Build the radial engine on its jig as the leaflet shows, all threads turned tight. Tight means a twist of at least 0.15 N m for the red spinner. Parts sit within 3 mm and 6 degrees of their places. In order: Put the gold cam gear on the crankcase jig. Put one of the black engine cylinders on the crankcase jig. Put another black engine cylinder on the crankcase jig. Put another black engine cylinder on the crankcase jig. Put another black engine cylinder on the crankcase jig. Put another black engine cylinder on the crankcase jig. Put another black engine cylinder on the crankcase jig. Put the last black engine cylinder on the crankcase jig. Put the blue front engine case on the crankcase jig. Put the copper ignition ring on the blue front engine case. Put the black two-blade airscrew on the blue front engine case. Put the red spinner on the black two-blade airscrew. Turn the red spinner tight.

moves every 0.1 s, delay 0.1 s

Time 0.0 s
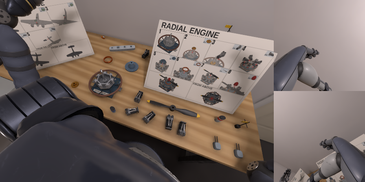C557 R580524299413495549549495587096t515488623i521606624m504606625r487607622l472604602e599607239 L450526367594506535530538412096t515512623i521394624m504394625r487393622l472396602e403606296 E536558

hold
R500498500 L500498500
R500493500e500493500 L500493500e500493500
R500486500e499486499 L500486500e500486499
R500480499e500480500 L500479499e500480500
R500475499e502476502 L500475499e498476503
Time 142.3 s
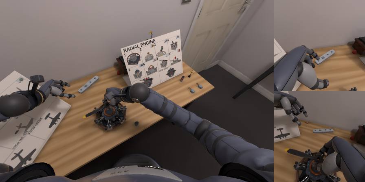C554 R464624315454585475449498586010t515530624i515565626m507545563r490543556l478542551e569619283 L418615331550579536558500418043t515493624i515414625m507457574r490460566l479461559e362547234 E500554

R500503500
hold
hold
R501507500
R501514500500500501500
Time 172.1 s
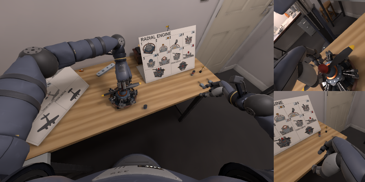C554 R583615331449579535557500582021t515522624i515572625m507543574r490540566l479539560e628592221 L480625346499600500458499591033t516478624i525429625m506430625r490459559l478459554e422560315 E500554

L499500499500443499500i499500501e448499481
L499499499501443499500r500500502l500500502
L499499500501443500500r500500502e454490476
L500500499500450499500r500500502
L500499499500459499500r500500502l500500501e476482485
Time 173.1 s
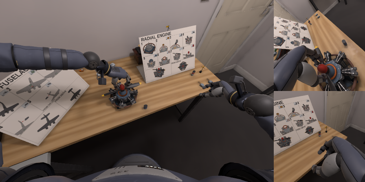C554 R583615331449579535557500582021t515522624i515572625m507543574r490540566l479539560e628591222 L479625346499600500411500454034t516478624i524429626m506429625r490460566l479460559e396541301 E500554

L500500499500476500500
L499501500500473500500
L500500501500468500500
L500500501500464499500
L501499501500459500500
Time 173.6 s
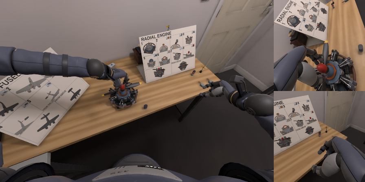C554 R583615331450579535557500582021t515522624i515572625m507543574r490540566l479539560e629591222 L479625346500600500449500414034t516478624i524429626m506429625r490460566l479461560e395547301 E500554

L501499500500452500500e524514517
L501500500501446500500
L500502501501443501500e543513524
L500503500500447501500
L501502499499457501500
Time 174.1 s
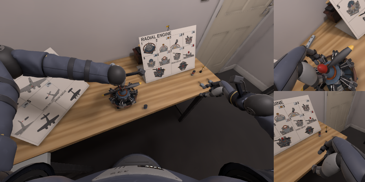C554 R583615331449579535557500582021t515522624i515572625m507543574r490540566l479539560e628591222 L479625346501600501542501409034t516478624i524429626m506429625r490460566l479461560e412555312 E500554

L500501499499470501500t499493500i500506500m500507500e526509509
L499501499499484501500t499489500m500510500
L500501499500494501500i500507499m500507500
L500500500500500500500t500501500i500507500m501500500
L500500500500508500500t502487496i499508498m500507497r500500499l500500499
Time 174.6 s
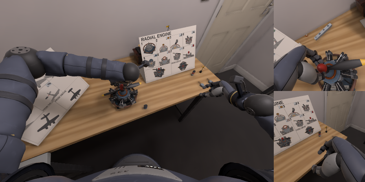C554 R583615331449579535557500582021t515522624i515572625m507543574r490540566l479539560e628591222 L479625346500600501566500425023t515472625i524434626m506434626r490460566l479461560e419558314 E500554

L500500500500520500500t503472489i498515495m499514493r500500497l500500497
L500500500499533500500t504466486i497516494m499516493e474489491
L500500500500546500500t503471489i498514495m499513494r500500497
L500499500500555500500t503469488i497515495m499515494r500500497l501499498e458486480
L500499500500558500500t504465485i497517494m499517493l501499498e460484477
